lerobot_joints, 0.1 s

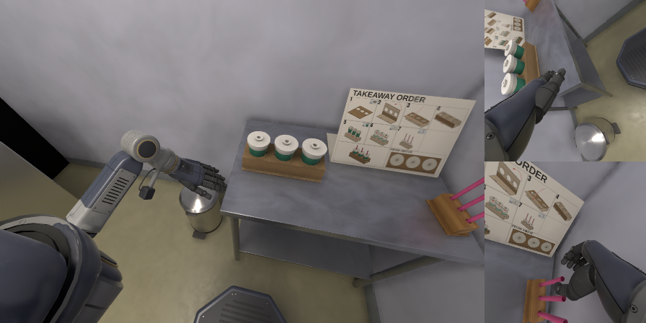R joints 65 85 -69 45 75 -64 -5, 585 -601 236, 0 0 -100, 95 -30 0, 38, tips 15 20 125, 21 73 126, 4 74 126, -12 74 122, -27 75 110. L joints 76 47 -77 109 67 -90 -56, 405 250 102, 11 22 -97, -25 95 19, 29, tips 56 -104 74, 27 -143 97, 5 -153 101, -18 -145 97, -40 -123 85. Torso joints 591. Base. Camera 108 15 648, 63 14 -77, 21 -98 0
{"right_j1.pos": 64.7, "right_j2.pos": 85.5, "right_j3.pos": -69.4, "right_j4.pos": 45.2, "right_j5.pos": 75.1, "right_j6.pos": -64.3, "right_j7.pos": -4.8, "right_grip.pos": 40, "right_thumb_x.pos": 15.0, "right_thumb_y.pos": 20.1, "right_thumb_z.pos": 124.6, "right_index_x.pos": 21.2, "right_index_y.pos": 73.2, "right_index_z.pos": 125.5, "right_middle_x.pos": 3.8, "right_middle_y.pos": 73.7, "right_middle_z.pos": 125.7, "right_ring_x.pos": -12.5, "right_ring_y.pos": 73.9, "right_ring_z.pos": 121.8, "right_little_x.pos": -27.1, "right_little_y.pos": 75.1, "right_little_z.pos": 109.6, "left_j1.pos": 75.9, "left_j2.pos": 46.6, "left_j3.pos": -77.1, "left_j4.pos": 108.9, "left_j5.pos": 66.8, "left_j6.pos": -89.9, "left_j7.pos": -55.9, "left_grip.pos": 31, "left_thumb_x.pos": 55.6, "left_thumb_y.pos": -103.8, "left_thumb_z.pos": 74.1, "left_index_x.pos": 27.0, "left_index_y.pos": -143.0, "left_index_z.pos": 96.7, "left_middle_x.pos": 4.7, "left_middle_y.pos": -153.4, "left_middle_z.pos": 101.5, "left_ring_x.pos": -17.5, "left_ring_y.pos": -145.2, "left_ring_z.pos": 97.4, "left_little_x.pos": -39.8, "left_little_y.pos": -122.9, "left_little_z.pos": 85.4, "t1.pos": 590.7, "forward.pos": 0.0, "left.pos": 0.0, "turn_left.pos": 0.0}

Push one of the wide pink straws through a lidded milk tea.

{"right_j1.pos": 64.2, "right_j2.pos": 85.8, "right_j3.pos": -69.0, "right_j4.pos": 42.4, "right_j5.pos": 75.1, "right_j6.pos": -63.9, "right_j7.pos": -6.1, "right_grip.pos": 40, "right_thumb_x.pos": 15.5, "right_thumb_y.pos": 19.5, "right_thumb_z.pos": 124.6, "right_index_x.pos": 21.2, "right_index_y.pos": 73.3, "right_index_z.pos": 125.5, "right_middle_x.pos": 3.8, "right_middle_y.pos": 73.8, "right_middle_z.pos": 125.6, "right_ring_x.pos": -12.5, "right_ring_y.pos": 73.7, "right_ring_z.pos": 121.7, "right_little_x.pos": -27.0, "right_little_y.pos": 75.3, "right_little_z.pos": 109.6, "left_j1.pos": 76.0, "left_j2.pos": 46.4, "left_j3.pos": -77.3, "left_j4.pos": 108.8, "left_j5.pos": 66.6, "left_j6.pos": -89.8, "left_j7.pos": -56.1, "left_grip.pos": 31, "left_thumb_x.pos": 55.6, "left_thumb_y.pos": -103.8, "left_thumb_z.pos": 74.1, "left_index_x.pos": 27.1, "left_index_y.pos": -142.7, "left_index_z.pos": 97.5, "left_middle_x.pos": 4.7, "left_middle_y.pos": -152.8, "left_middle_z.pos": 101.8, "left_ring_x.pos": -17.4, "left_ring_y.pos": -144.6, "left_ring_z.pos": 96.7, "left_little_x.pos": -39.7, "left_little_y.pos": -122.9, "left_little_z.pos": 85.5, "t1.pos": 592.1, "forward.pos": -0.2, "left.pos": -0.1, "turn_left.pos": 0.0}
